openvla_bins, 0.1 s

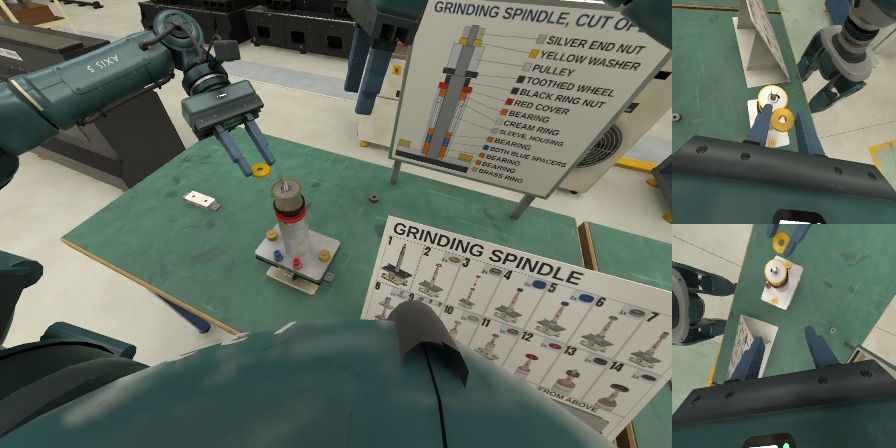R 30 -176 348, -20 66 72, -19 -75 63, 57. L -130 -101 431, 51 84 17, -72 53 -46, 33. Base. Head 15 50. Camera 567, 0 -64 -77

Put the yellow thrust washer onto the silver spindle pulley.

128 128 128 128 128 128 132 133 127 127 128 128 128 61 128 128 128 128 128
